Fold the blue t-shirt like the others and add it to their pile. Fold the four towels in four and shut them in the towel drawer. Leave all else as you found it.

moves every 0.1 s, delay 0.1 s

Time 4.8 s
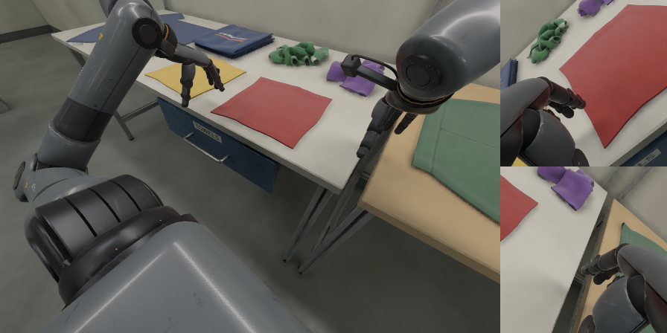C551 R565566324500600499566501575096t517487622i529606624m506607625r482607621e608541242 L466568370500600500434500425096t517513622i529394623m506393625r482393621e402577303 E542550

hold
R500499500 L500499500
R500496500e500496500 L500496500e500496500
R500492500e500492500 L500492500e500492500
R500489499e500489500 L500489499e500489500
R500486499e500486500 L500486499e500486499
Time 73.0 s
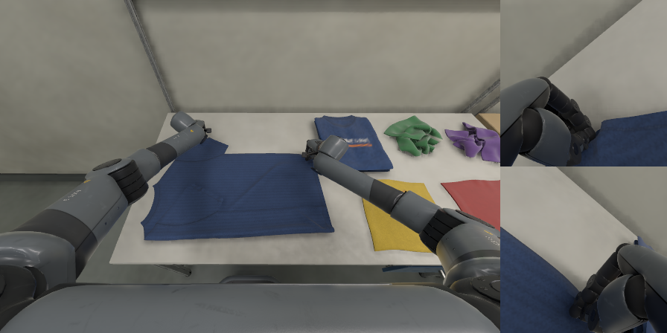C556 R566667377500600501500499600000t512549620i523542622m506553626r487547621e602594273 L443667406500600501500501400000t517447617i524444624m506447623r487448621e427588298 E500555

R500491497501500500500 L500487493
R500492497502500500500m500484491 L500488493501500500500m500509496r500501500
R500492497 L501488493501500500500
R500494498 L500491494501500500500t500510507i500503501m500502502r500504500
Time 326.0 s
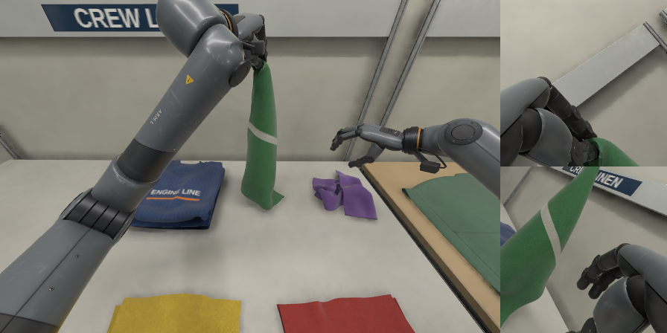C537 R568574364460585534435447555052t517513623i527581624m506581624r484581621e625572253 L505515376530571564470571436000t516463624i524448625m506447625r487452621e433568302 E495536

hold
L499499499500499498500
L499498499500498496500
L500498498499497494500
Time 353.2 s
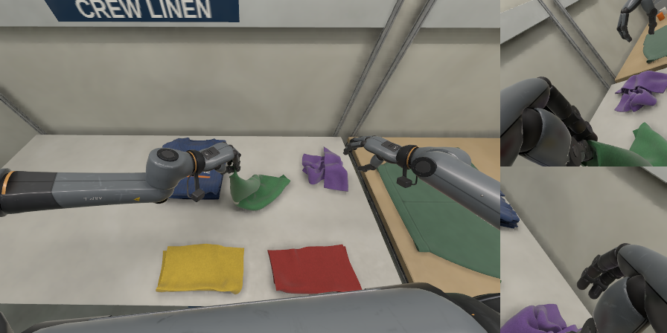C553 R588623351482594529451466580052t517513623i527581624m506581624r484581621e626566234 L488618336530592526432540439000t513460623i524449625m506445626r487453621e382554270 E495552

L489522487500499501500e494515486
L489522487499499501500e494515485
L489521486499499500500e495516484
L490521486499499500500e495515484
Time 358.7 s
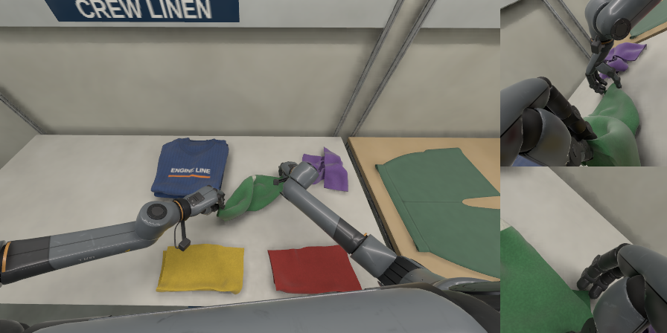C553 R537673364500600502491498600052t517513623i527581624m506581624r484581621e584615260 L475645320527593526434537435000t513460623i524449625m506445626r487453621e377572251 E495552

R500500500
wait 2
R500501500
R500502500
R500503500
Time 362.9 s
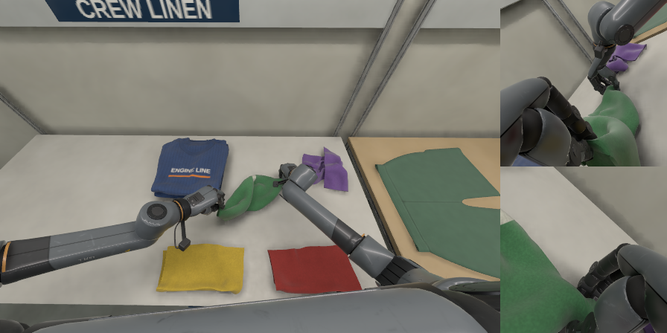C553 R537675364500600502491498600020t517526624i525564625m506561624r487555621e583616261 L475645320527593526434537435000t513460623i524449625m506445626r487453621e377572251 E495552

Rt500506500i500495500m500495500r501494500
Rt500507500i499494500m500495500
Rt500508499m500495500r500496500
Rt501505499m500495500
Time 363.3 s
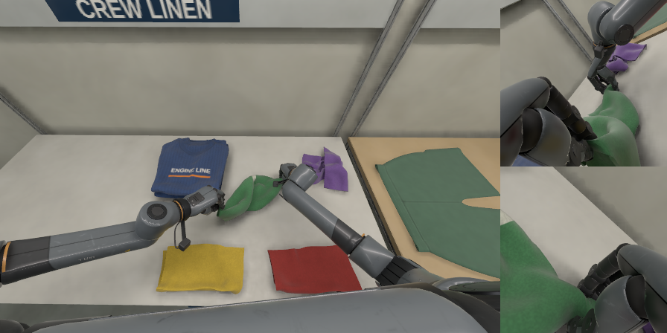C553 R537675364500600503491497600012t516529625i525560625m506556625r487549621e583616261 L475645320527593526434537435000t513460623i524449625m506445626r487453621e377572251 E495552

Rt501504499i500499499m500495500
Rm500494500
R501503499t501506499i500498499m500499499r500502500
Rt503521494i499489497m500496497
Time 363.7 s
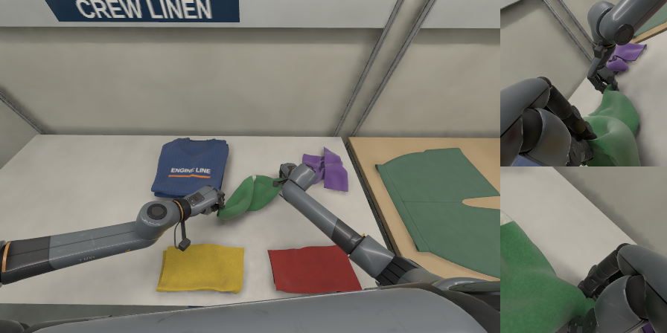C553 R537675364500600503491497600010t516529625i525559625m506552625r487547621e583616261 L475645320527593526434537435000t513460623i524449625m506445626r487453621e377572251 E495552

Rt505536486i498481493m500492495
R501503499t507544477i498476489m500488494
Ri498477489
Rt508542477m500487493r500498499
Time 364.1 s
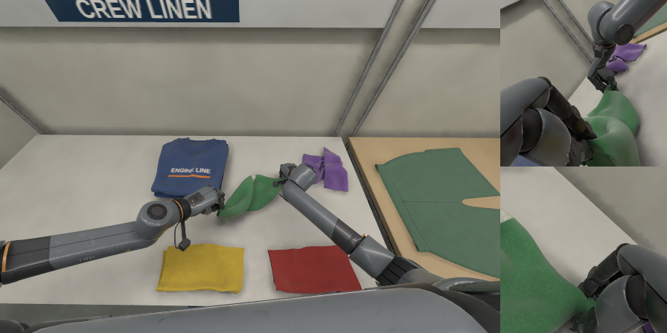C553 R537675364500600502491498600004t515534624i524556624m506554624r487550622e583616261 L475645320527593526434537435000t513460623i524449625m506445626r487453621e377572251 E495552

Rt508542477m500486493
Ri498477488
Rt508542477
Ri498476488r500497499
hold
hold
Rt508543477
hold
hold
Rm500485493
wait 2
R502498500500500500500 L500497503500499500500
R502492500501500500500 L500495507
R503485500502500500500 L500492510500498500500
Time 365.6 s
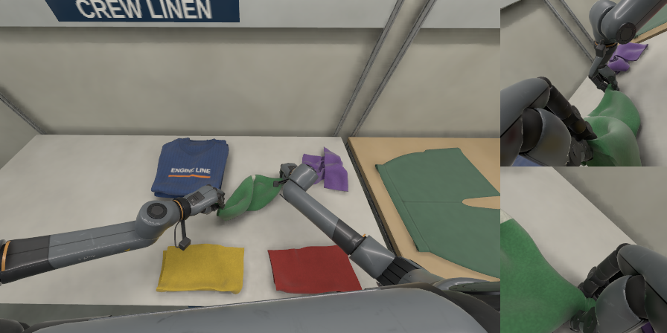C553 R538674363500600503491497600004t515534624i524555624m506554625r487550622e583616260 L475644321527593526435537434000t513460623i524449625m506445626r487453621e377571252 E495552

R504479501503499500500 L499489513
R505474500504499501500 L499487515500498500500
R505472500504499501500 L498486516500497500500
R506472500504499500500 L498485516501497500500
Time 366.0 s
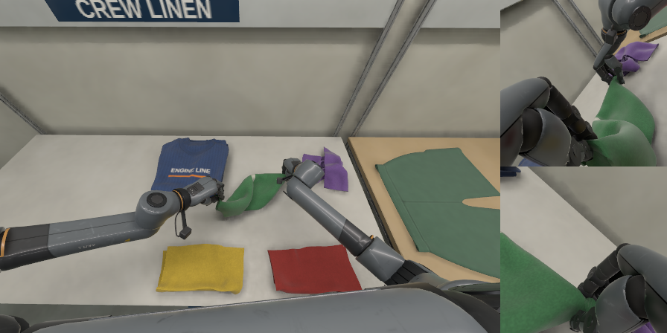C553 R539663364499600508490492599004t515534624i524555624m506554625r487550622e587615258 L475639328526593527437537432000t513460623i524449625m506445626r487453621e377567256 E495552

R506472500504499500500 L498485516501497500500
R506472500504499500500 L497484517500497500500
R506472500503499501500 L497484516500497500500
R507472500504499501500 L497484516500497500500
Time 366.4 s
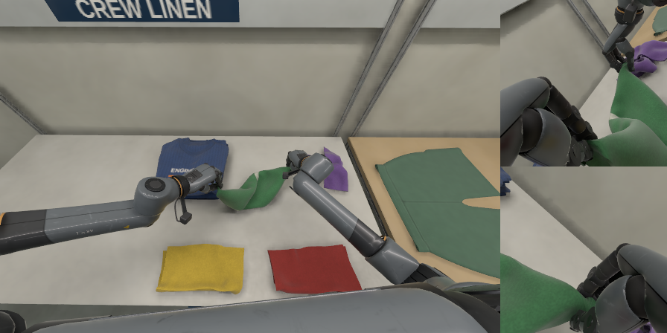C553 R542651364498599514488486598004t515534624i524555625m506554625r487550622e592613256 L474632335525593528440538429000t513460623i524449625m506445626r487453621e378562260 E495552

R507472500504499500500e512493499 L497484516500497501500
R507472500504499500500 L496484517501497501500
R507473500504499501500 L496484516501497500500
R508474499504499501500 L495483516501497499500e501487505
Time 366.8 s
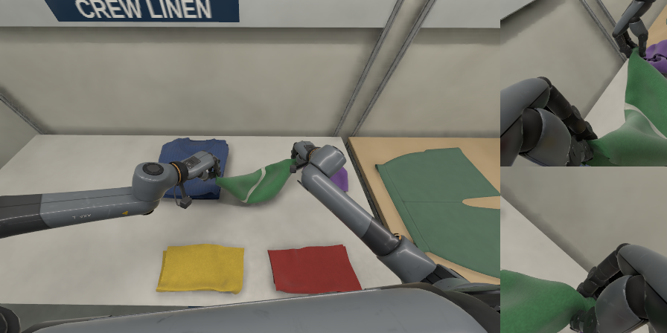C553 R545638364497598520487480597004t515534624i524556625m506554625r487550622e596610255 L472625342523593530443537427000t513460623i524449625m506445626r487453621e378556263 E495552

R508473499505499500500 L495483516501497499500
R509473500505499500500 L495483516501497500500
R510473500504499501500 L495482516501497500500
R511473499504500501500 L494482515501497499500
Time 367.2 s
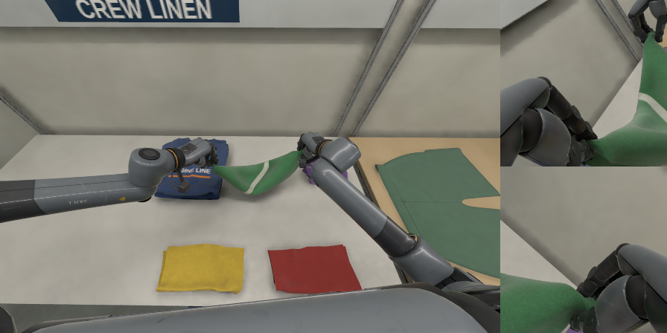C553 R549627364496596527486473595004t515535624i524556625m506554626r487550622e600607254 L470618349522592532446539425000t512460623i524449625m506445626r487453621e379551265 E495552

R510473499505500501500 L494482515501497499500
R511473499505499501500i498475488 L493482515501497499500
R511474499505499501500 L492482515501497499500
R512474499505499500500 L492481516501497500500
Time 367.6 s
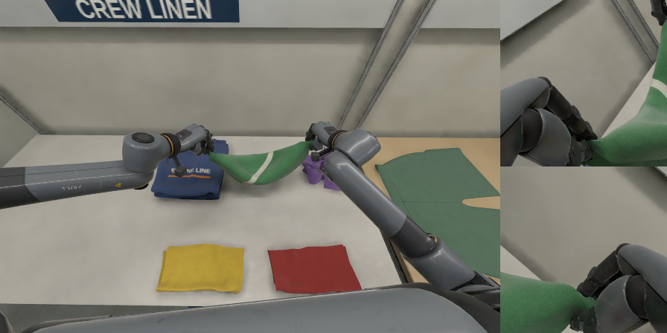C553 R553615364494594533485466593004t515535624i524556625m506554626r487550622e604604252 L467610356522591534450540423000t512460623i524449625m506445626r487453621e379546266 E495552

R512474499505500500500m500483492 L492481516502497500500
R512476499504500501500r501492496 L492483514501497499500
R510479499503499501500t508543477 L493484512501497499500
R508484499503499500500m500483491 L494487510
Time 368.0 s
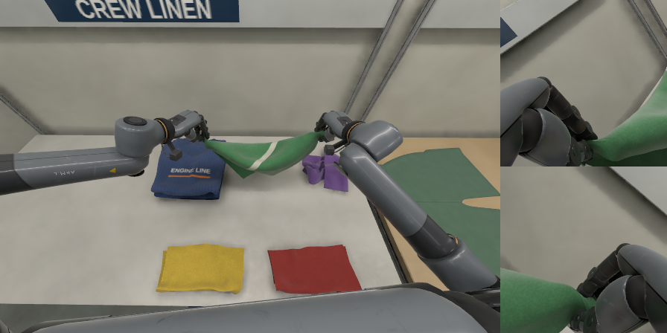C553 R558604364493592539485460591004t515534624i524556625m506554626r487548621e608601250 L463603362522591536454542422000t512460623i524449625m506445626r487453621e380542266 E495552

R506488499503500500500i498474487 L496491507501499500500
R504494500 L497495504
R501498500 L499498501500499500500
hold
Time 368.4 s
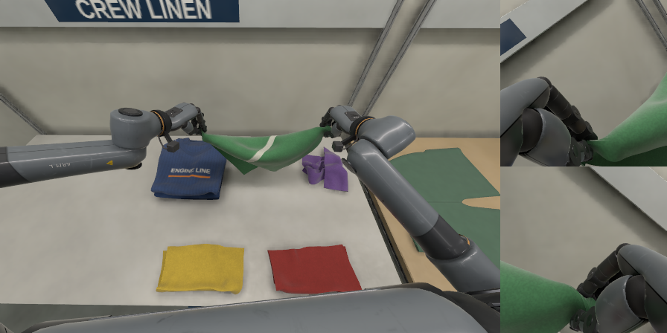C553 R560601364493591541485458590004t515534624i524556625m506554626r487548621e608600249 L462600364521591537455542422000t512460623i524449625m506445626r487453621e380541267 E495552

hold
hold
hold
hold
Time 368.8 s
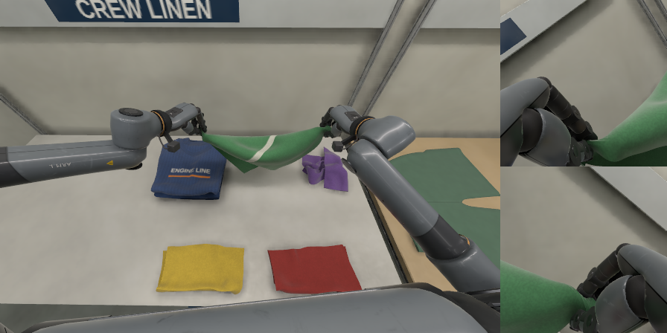C553 R560601364493591541485458590004t515534624i524556625m506554626r487548621e608600249 L462600364521591537455542421000t512460623i524449625m506445626r487453621e380541267 E495552

hold
R501501505 L500501505
R502502511 L501502511
R503505516e501497512 L502504517
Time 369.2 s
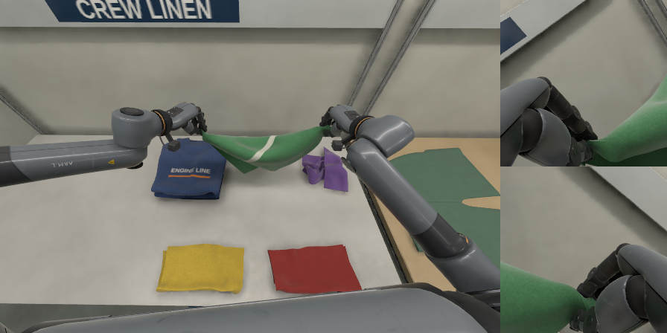C553 R560602367493591541485458590004t515534624i524556625m506554626r487548621e608600251 L462601367521591537455542421000t512460623i524449625m506445626r487453621e381541269 E495552

R504507520e500497513 L503507520500501500500
R506509521e497500513 L503510521
R506511520 L503512521
R505515517 L504514518
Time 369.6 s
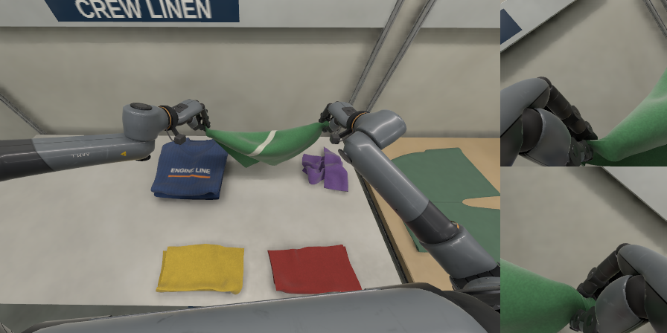C553 R562606375493591541485458590004t515534624i524556625m506554626r487548621e607600257 L464605375521591536454542422000t512460623i524449625m506445626r487453621e384545275 E495552

R505516515501500500500 L504514515
R506519512502500500500 L504519513501500499500
R506522510503500500500 L506522511502500499500
R506523507503500500500 L506523506502500499500
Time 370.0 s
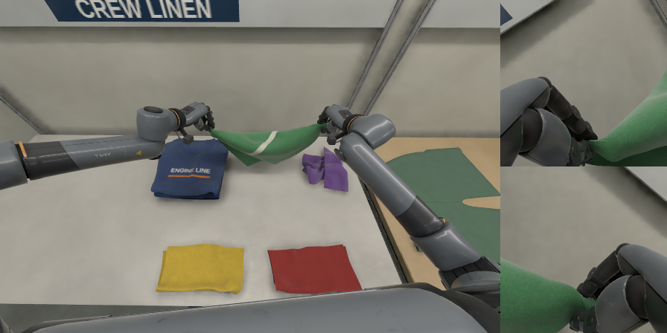C553 R565614381493590543485457589004t515534624i524556625m506554626r487548621e605602258 L466613382522590537454543422000t512460623i524449625m506445626r487453621e388555280 E495552

R505521502 L504522502502500499500e505526501
R504518494502500501500 L503519495
R502515487 L502515487502500500500
R501512480 L502513478
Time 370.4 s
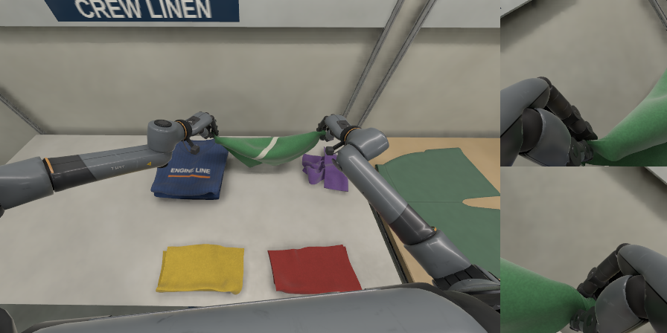C553 R566623379492589545485454588004t515535624i524556625m506554626r487548621e603605253 L467621380523589539455546423000t512460623i524449625m506445626r487453621e389564278 E495552

R501512474501500500500 L501512474
R501512472 L501512472500500499500
R500512473 L500512473
R500513475 L500514475
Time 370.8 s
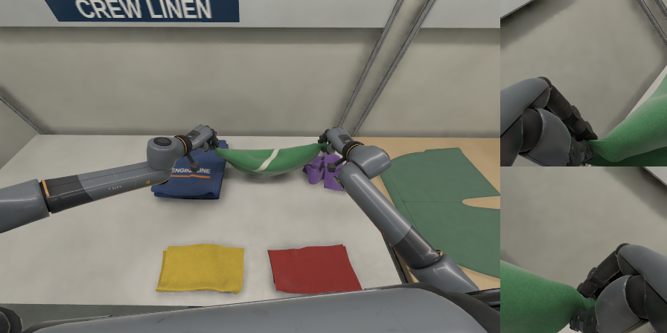C553 R567628368492589546485453587004t516535624i524556625m506554626r487548621e602607241 L468627369523589540456546423000t512460623i524449625m506445626r487453621e385570270 E495552

R501514478 L500514478
R501514479 L501514478
R500514479499500499500 L501514479499500501500
R500514479 L501514479
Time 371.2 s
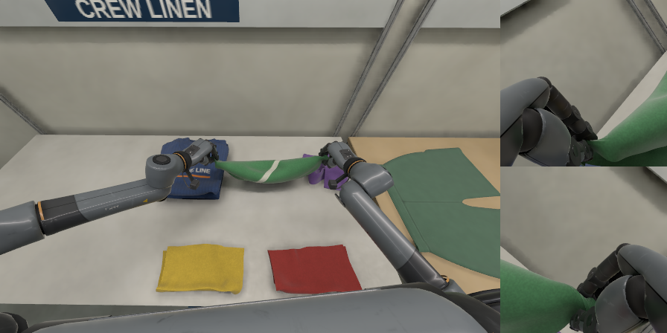C553 R567634359492589545485454587004t516535624i524556625m506554626r487547621e600608230 L468633359523589540456546423000t512460623i524449625m506445626r487453621e383575263 E495552

R501515479499500500500 L501515478499501500500
R501514479498500500500 L500515478499501500500e497505488
R500514479 L501514479499500501500e497503490
R500515479499500500500 L501515479498500501500
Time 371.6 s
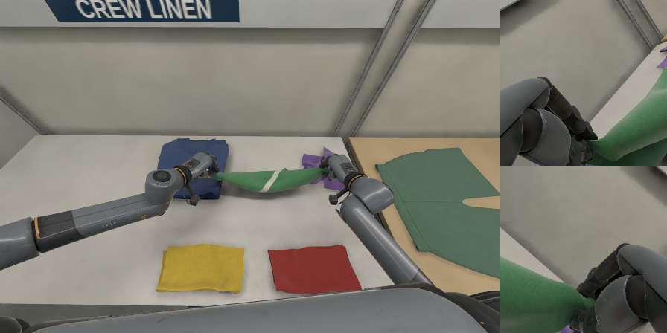C553 R567640349493590544484456588004t516535624i524556625m506554626r487547621e598607221 L468639350522589539455545423000t512460623i524449625m506445626r487453621e382578258 E495552

R500515479499500500500 L500515479
R500515480499500500500 L500515480
R500515480499500500500 L500515480499500500500
R500516480 L500516480498500501500
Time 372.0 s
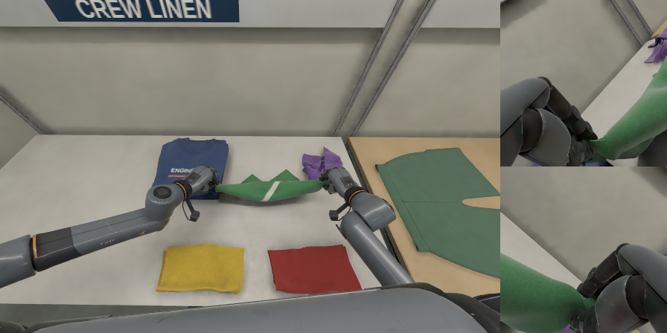C553 R567647340493590542485457589004t516534624i524556625m506554626r487547621e595607212 L468646341522590537455543422000t512460623i524449625m506445626r487453621e381582252 E495552

R500516481499500500500 L500516480
R500517482498500500500 L500517481498500501500
R500517482497500499500 L500517481498500501500e501505492
R500517481497500499500 L501517482498500501500
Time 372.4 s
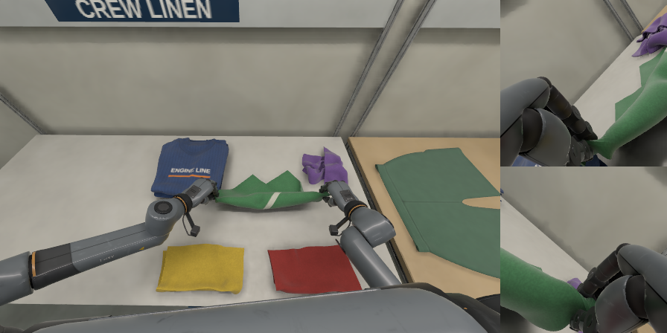C553 R567654332493592540484460590004t516534624i524556625m506554626r487547621e591605205 L468653332520592535454540421000t512460623i524449625m506445626r487453621e381584247 E495552

R500517482497500500500 L500517482498500501500
R500518482497500500500 L500518482497500501500
R500518483498500500500 L500518482497500502500
R500517484498500500500 L500517484
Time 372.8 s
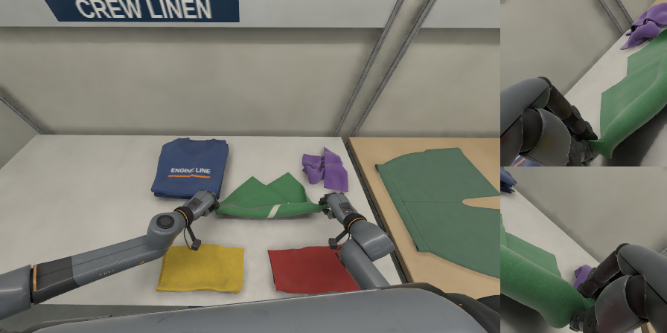C553 R567662324494593536484463592004t516534624i524555625m506554626r487547621e588604200 L468661324518593531453536419000t512460623i524449625m506445626r487453621e382587243 E495552

R500516486498500499500 L500515486498501501500
R500512489498500499500 L500512489
R499508493 L500508492
R499505496 L500504496
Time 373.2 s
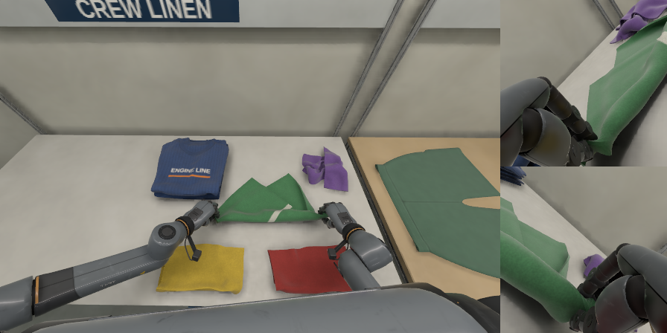C553 R567667319494594534484465592004t516534624i524555625m506554626r487547621e586603197 L468666319518594530452535419000t512460623i524449625m506445626r487453621e383590239 E495552

hold
hold
hold
R501500500498500500500 L499500500
R502500500496500500500t505534484i499483491m500491494r500502499
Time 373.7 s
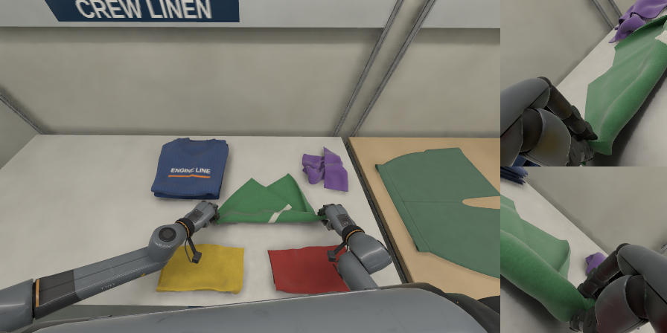C553 R567668319494594534484466593004t516534624i524555625m506554626r487547621e586603198 L468667319518594530452535419000t512460623i524449625m506445626r487453621e383590239 E495552

R502500501496500499500t502508497i500503499m500509499r499515501 L500500500
R502500501496500499500t501484500i502521500m500521499r498525501
R502500500496500500500t501478500i502523500r498527501
R502500500497500500500t501476500i502522499m500518499r498519500
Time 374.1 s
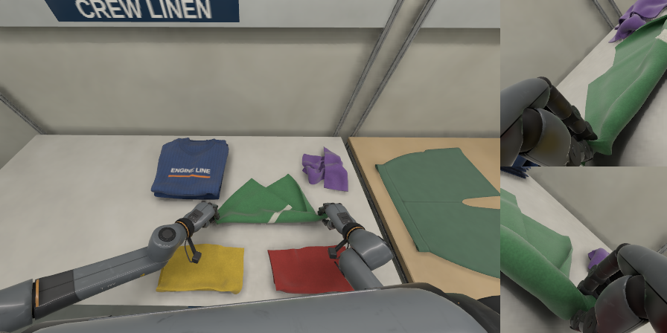C553 R568668319495596527484472595022t516529624i525567625m506567625r486566622e591602200 L468667319518594530452535419000t512460623i524449625m506445626r487453621e383590239 E495552

R502500501497500499500t500489499i501509499m500509499
R501500501496500499500t500498500i500501500m500505500
R501501500496500499500m500501500
R502501500496500499500
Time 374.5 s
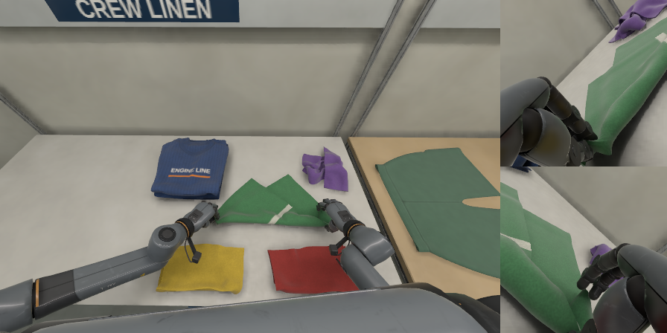C553 R569668319496597522483477596050t517513623i527581625m506580624r485579621e594601202 L468667319518594530452535419000t512460623i524449625m506445626r487453621e383590239 E495552

R502500501496500500500
R503500500496500500500
R508497499
R513493499498500500500
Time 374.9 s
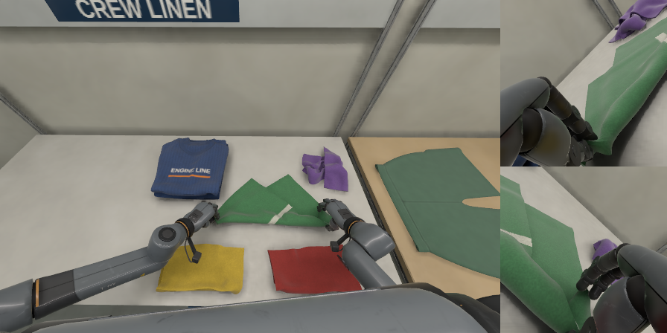C553 R570669318497599517483483597049t517514624i527579625m506580624r484580621e598600204 L468667319518594530452535419000t512460623i524449625m506445626r487453621e383590239 E495552

R516487499498500500500e521483504
R516482500497500499500e523480504
R508475504e519483507
R498470509498500500500
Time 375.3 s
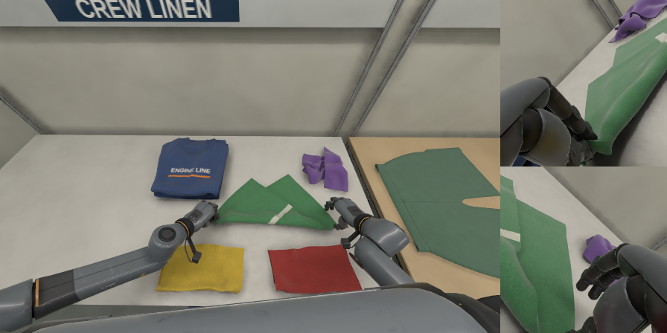C553 R577662318498599513483487598049t517514624i527579625m506580624r484580621e606592206 L468666319518594530452535419000t512460623i524449625m506445626r487453621e383590239 E495552

R490467515498500500500
R486470520498500500500
R484480521498500499500
R482491519
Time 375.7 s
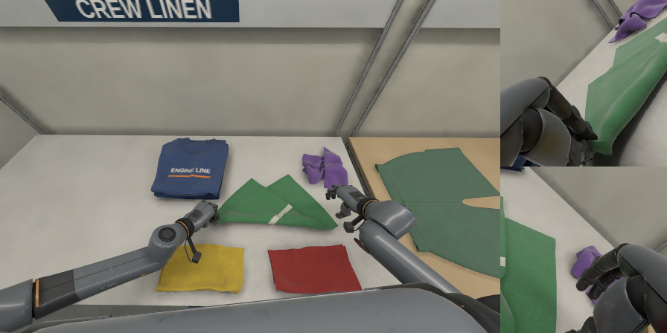C553 R572649325498599510483489598049t517514624i527579625m506580624r484580621e611592216 L468667319518594530452535419000t512460623i524449625m506445626r487453621e383590239 E495552

R479496518499501500500
R475499517
R472500517
R469500517
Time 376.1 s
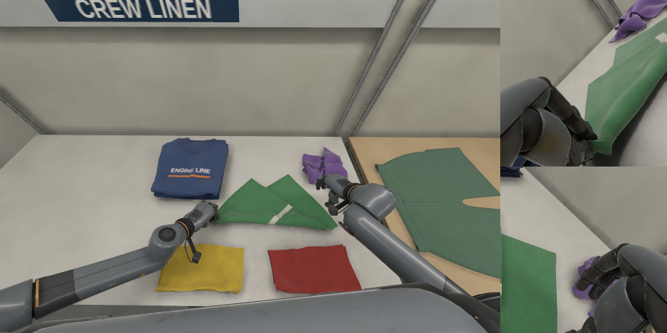C553 R562648333499600509484491598049t517514624i527579625m506580624r484580621e608600226 L468666319518594530452535419000t512460623i524449625m506445626r487453621e383590239 E495552

R467499517499501500500
R466500517
R464500517
R463500516
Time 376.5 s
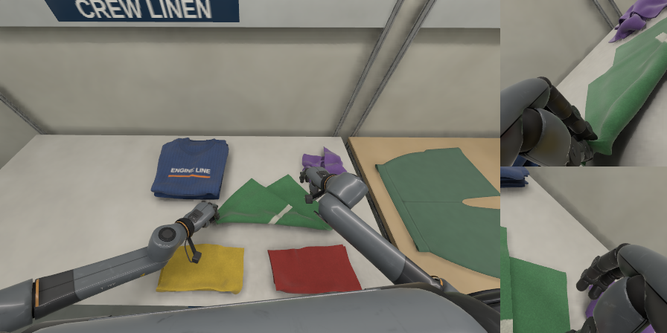C553 R548648340499600508485492599049t517514624i527579625m506580624r484580621e600609238 L468667319518594530452535419000t512460623i524449625m506445626r487453621e383590239 E495552

R463499516500501501500
R465499515499501501500
R466500515
R466500515
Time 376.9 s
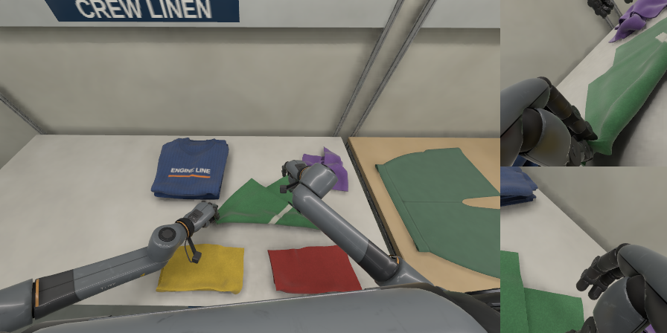C553 R532648347499600507486493599049t517514624i527579625m506580624r484580621e589615250 L468667319518594530452535419000t512460623i524449625m506445626r487453621e383590239 E495552

R468500513499501500500
R471502512
R472507512499501500500
R473513512499502500500
